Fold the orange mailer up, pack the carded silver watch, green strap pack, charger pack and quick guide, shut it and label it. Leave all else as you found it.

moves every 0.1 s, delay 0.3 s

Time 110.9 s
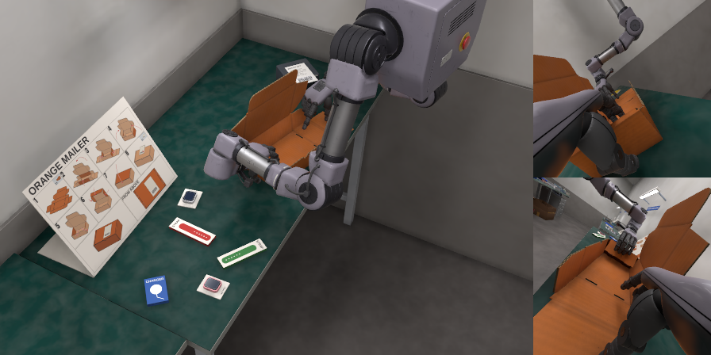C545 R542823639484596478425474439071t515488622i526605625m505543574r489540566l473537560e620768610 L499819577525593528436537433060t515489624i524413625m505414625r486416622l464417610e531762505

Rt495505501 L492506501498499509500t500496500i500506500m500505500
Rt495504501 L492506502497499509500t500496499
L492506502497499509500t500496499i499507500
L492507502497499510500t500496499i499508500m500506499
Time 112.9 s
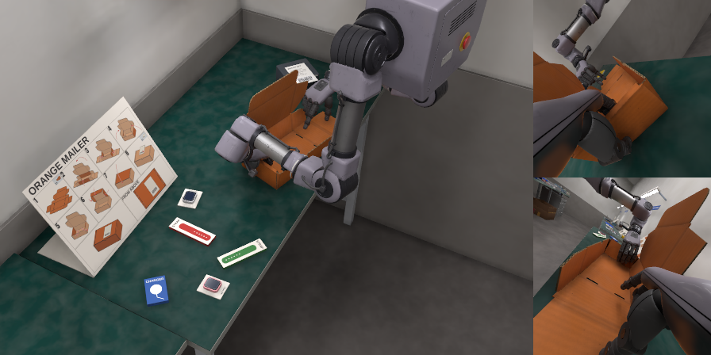C545 R542822639484596478425474439068t515491623i526605625m505543574r489540566l473537560e620768610 L494824582492598520427508432028t516464621i523420625m505422624r487423621l466425609e542766514

Lt502486494i499517497r500503500
Rt496502500 Lt502485494i499518497m500510498r500504499
hold
hold
Lr500503500
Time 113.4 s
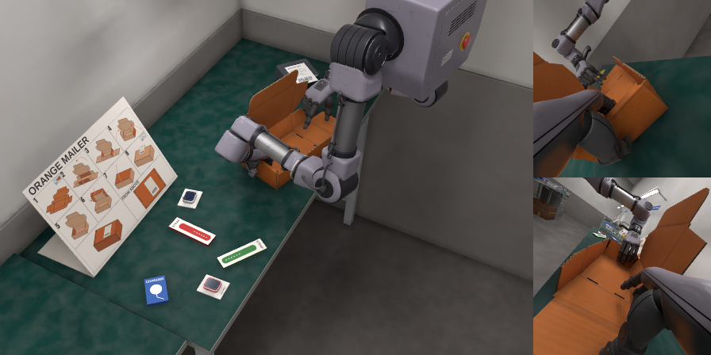C545 R542822639484596478425474439068t516491623i526605625m505543574r489540566l473537560e620768610 L494824582492598520427508432027t516464621i523421625m505423625r487425622l467428609e542766514

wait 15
L496502497505500506500t502489496i499516497m500509498
L496503496511500511500t501492498i499514498m500508499
L498503495514500512500t501495499i499512499m500507499
Rt495502500 L498503495514500513500t501496499i499511499m500506499
L497503495515500513500t501497499i499510499r500501500
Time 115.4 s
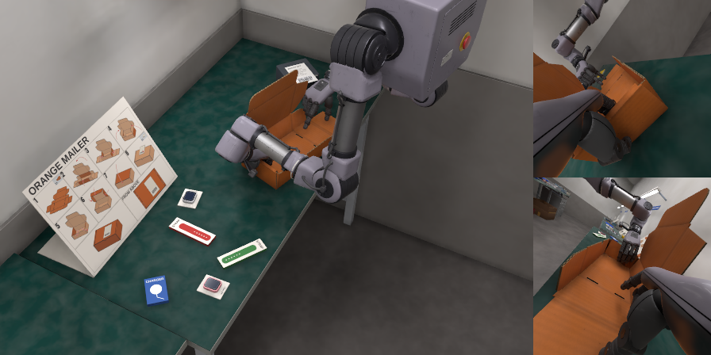C545 R542822639484596478425474439068t516491623i526605625m505543574r489540566l473537560e620768610 L494824583487596525426508433027t516464621i523422625m505423625r487426622l467428609e544765509

L497503496514500512500t501498499m500505499
L496506496510500510500t501498500i499510499m500504499r500502500
L496509496506500507500t501499500
L496512497i500509499
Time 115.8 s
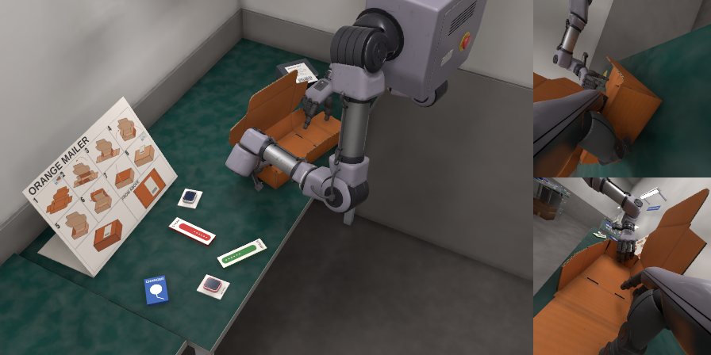C545 R542822639484596478425474439067t516492623i526605625m505543574r489540566l473537560e620768610 L494824583473585545425510435028t516465622i523421625m505424625r487428622l467428609e548762499

L496514496t499500500i499510499r500502500
L496514496500500502500
Li499509499
Lr500501500
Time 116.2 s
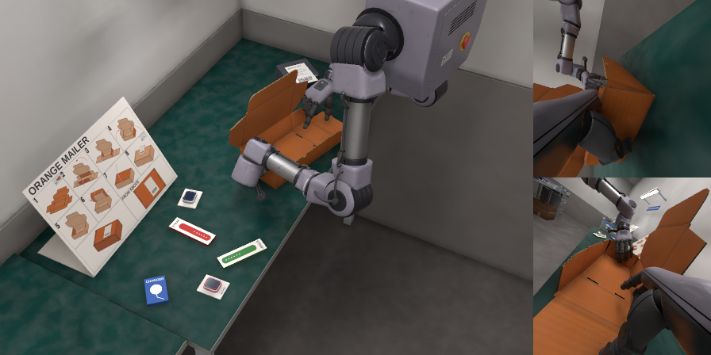C545 R542822639484596478425474439067t516491623i526605625m505543574r489540566l473537560e620768610 L494825583468579552424511436028t517466622i523421625m505425625r487429622l467428609e549762498

hold
hold
hold
L496514495
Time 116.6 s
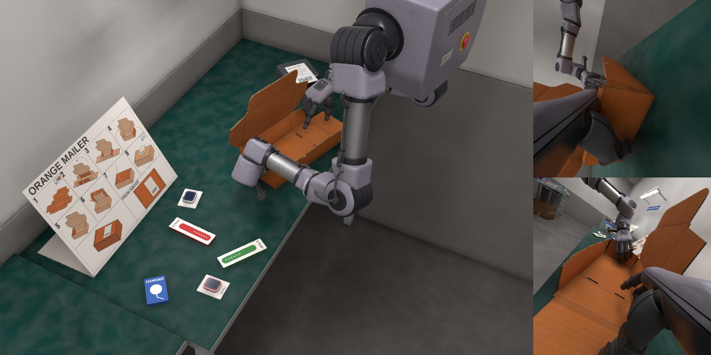C545 R542823639484596478425474439067t516492623i526605625m505543574r489540566l473537560e620768610 L494825583468580551424511435029t516467622i523421625m505425625r487429622l467428609e549762498

L496516495
L496517495
Rt494502500 L496518495
L496518495
L496518495
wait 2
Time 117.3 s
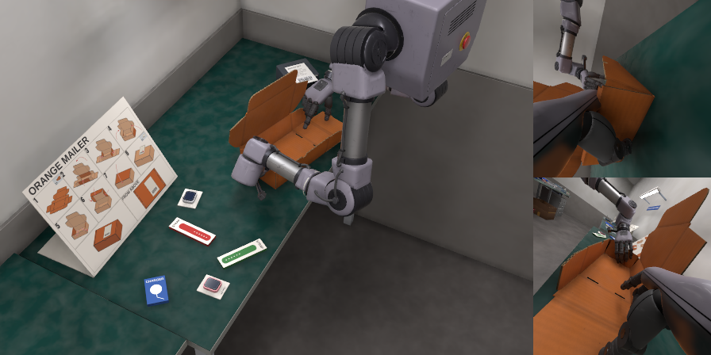C545 R542823639484596478425474439067t516492623i526605625m505543574r489540566l473537560e620768610 L494825583468581550425511435029t515467622i523421625m505424625r487429622l467428609e549762499

hold
hold
hold
hold
hold
hold
hold
hold
hold
hold
Rt493503500
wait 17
L496509498498501502500t501500500i499508499
L496501500494501500500t500502500i499507499m500503500
L496499501490500498500t500503501
L496500501486498496500i500506500m500502500r500501500
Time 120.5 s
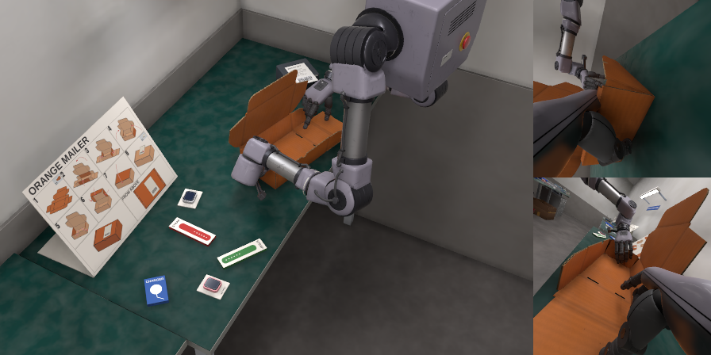C545 R542823639484596478425474439067t515492623i526605625m505543574r489540566l473537560e620768610 L494825583469582548425509435029t515467622i523421625m505424625r487429622l467428609e549763500

L497500501484497495500t500503501
Rt495502500 L497501501483497494500t500502500i500505500
L497503501483497494500t500502500
L497503499488498496500
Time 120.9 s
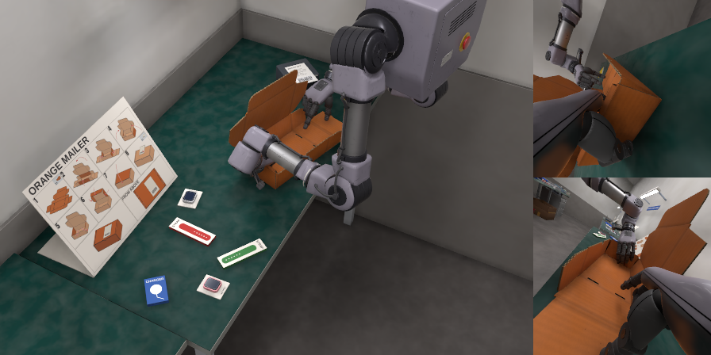C545 R542822639484596478425474439067t515492623i526605625m505543574r489540566l473537560e620768610 L494825584474591531426502432032t515470623i523422625m505425625r487429622l467428609e550766509

Lt500501500
Li500503500m500501500
R499500498500500500500 L499500498500500500500
hold
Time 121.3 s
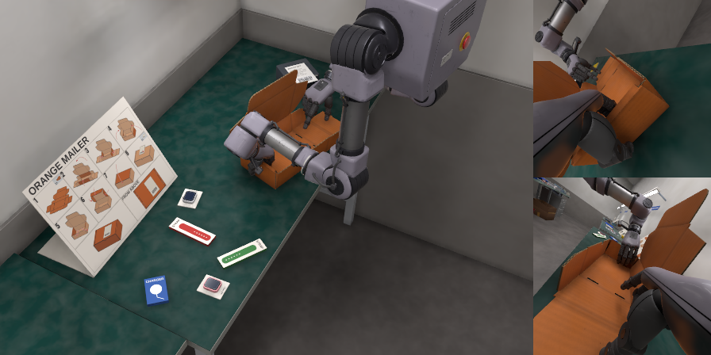C545 R542822639484596478425473439067t515492623i526605625m505543574r489540566l473537560e620768610 L494825584479596517428496431033t515472623i523423625m505425625r487429622l467428609e549767518

Rt500499501 Lt500498500i500505500m500503500l500501500
Rt504496501 Ll500502500
Rt505495500 Lt500496499r500501500
Lm500502500l501502500
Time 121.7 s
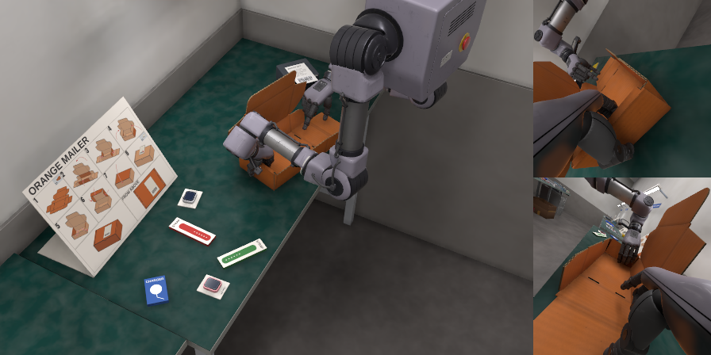C545 R542822639485596478425475439066t510493623i526605625m505543574r489540566l473537560e620768610 L493824583479596517428497431033t515474623i523425625m505426625r487430622l467428609e549767517

R499504499498499502500 L500502501498500499500t500497499i500502499
R499509498496499504500 L500503502495499498500r500501500
R500510499497499504500 L500503502495499498500t501497500
L500502501t501496500
